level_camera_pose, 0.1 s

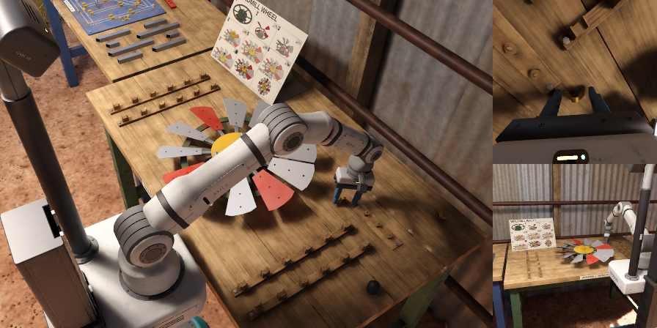R 339 1182 955, -13 99 -6, -99 -13 -1, 52. Base. Camera 1202, 2 73 68, 100 -2 0
R585795489487599494401487499052 B500500500

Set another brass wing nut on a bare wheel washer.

R585795489486599500401486500052
